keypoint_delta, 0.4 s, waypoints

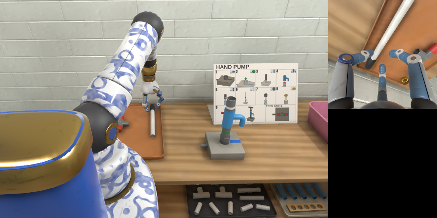R -73 598 951, 0 100 2, -100 0 -6, 41, tips 0 -32 147, 23 13 146, -23 13 146. Base. Camera 1442, -1 54 84, 100 1 0

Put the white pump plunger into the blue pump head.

R497564504496499499505499500t500500500i500500500m500500500 B500500500
